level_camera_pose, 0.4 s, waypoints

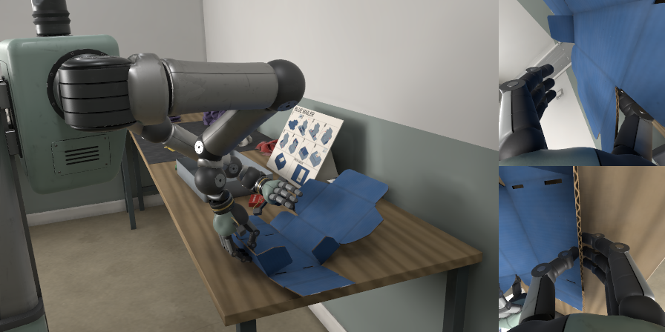R -35 564 1100, 32 93 17, -83 36 -41, 0, tips 0 -12 145, 23 6 147, 0 6 147, -23 5 146. L 126 519 1282, 62 17 -76, 44 72 53, 86, tips 0 52 145, 23 -50 147, 0 -51 147, -23 -51 147. Base. Camera 1425, -1 29 96, 100 5 0
R491641525532593517417536459000t500500500i500500500m500500500r500500500 L532630571562517424544572553086t500500500i500500500m500500500r500500500 B500500500

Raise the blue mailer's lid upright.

R491641525532593517417536459022t500487499i500513499m500514499r500514500 Lr500501500
